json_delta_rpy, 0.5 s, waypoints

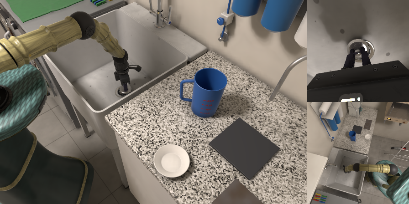R 362 474 27, 0 1 -100, 38 -92 -1, 19. Camera 611 -414 1005, -7 63 -78, 100 9 -1

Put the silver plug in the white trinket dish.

{"arm": {"position": {"x": 19.0, "y": -77.1, "z": 168.1}, "rotation": {"roll": -0.2, "pitch": -0.2, "yaw": 6.7}, "grip": 0.00}}
